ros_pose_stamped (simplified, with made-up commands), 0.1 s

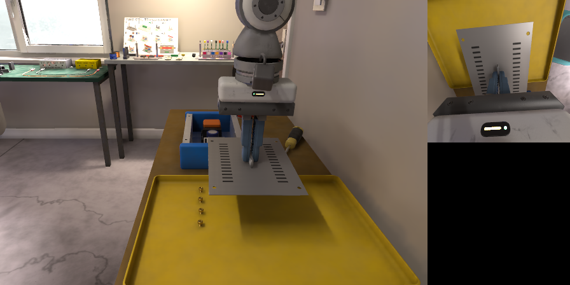R 671 222 113, -1 0 -100, -94 -35 1, 3. Camera 754 -218 332, -29 86 -41, 95 32 2
pose: {position: {x: 0.6710, y: 0.2217, z: 0.1127}, orientation: {x: 0.821, y: -0.571, z: -0.005, w: 0.003}}
gripper: {position: 0.0034}

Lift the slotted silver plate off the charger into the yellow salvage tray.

pose: {position: {x: 0.6869, y: 0.1969, z: 0.0903}, orientation: {x: 0.820, y: -0.573, z: -0.004, w: 0.003}}
gripper: {position: 0.0004}
